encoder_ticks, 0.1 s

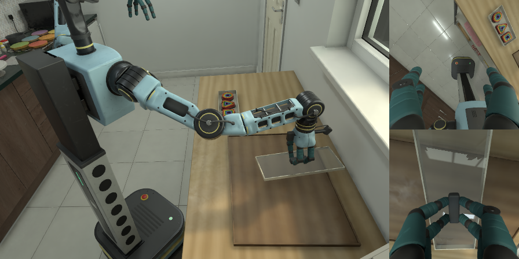R joints 23 61 14 52 44 -101 91, 363 -690 97, -1 0 -100, -67 -75 1, 13, tips 19 -14 129, 19 14 130, -19 15 130, -19 -14 130. L joints 155 26 -129 80 -36 101 -52, 438 167 477, 0 0 -100, 0 -100 0, 112, tips 19 66 131, 19 -66 131, -19 -66 131, -19 66 131. Torso joints 686. Base. Camera -335 -932 775, 54 59 -60, 68 -73 -10
2310,2740,2210,2635,2544,904,3089,13,19,-14,129,19,14,130,-19,15,130,-19,-14,130,3812,2348,581,2956,1635,3197,1460,112,19,66,131,19,-66,131,-19,-66,131,-19,66,131,686,0,0,2048

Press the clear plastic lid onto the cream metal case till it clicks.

2470,2664,2065,2635,2505,892,3039,0,19,13,113,19,-28,97,-19,-27,97,-19,28,97,3813,2349,581,2957,1635,3197,1460,112,19,66,131,19,-66,131,-19,-66,131,-19,66,131,686,0,0,2048
